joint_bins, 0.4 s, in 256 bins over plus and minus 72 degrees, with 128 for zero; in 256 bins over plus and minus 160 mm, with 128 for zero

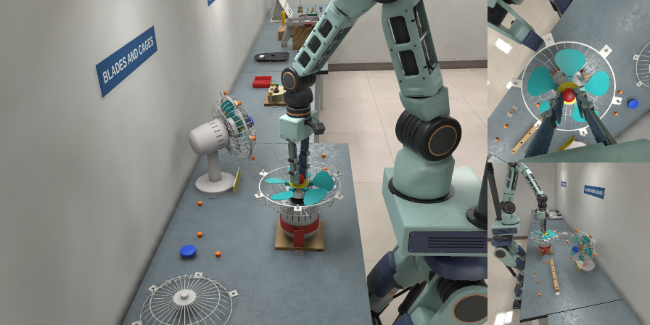R joints -23 14 -54 135 18 38 172, 321 -149 216, 0 0 -100, 60 80 0, 27. Torso joints 370. Base. Camera 324 1017 863, 11 -88 -46, -99 -10 -6

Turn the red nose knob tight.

128 127 128 128 127 128 128 82 128 128 128 128
